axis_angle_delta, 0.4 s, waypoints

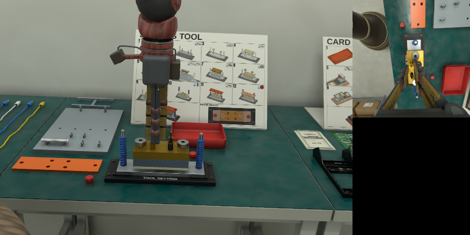R 565 -132 915, 0 0 -100, 97 22 0, 15. Camera -103 -321 1246, 90 20 -39, 23 -97 4

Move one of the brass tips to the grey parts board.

position: 0.0 -0.1 -0.1; rotation: -0.90 -0.44 0.05 0.1; gripper: 0.0
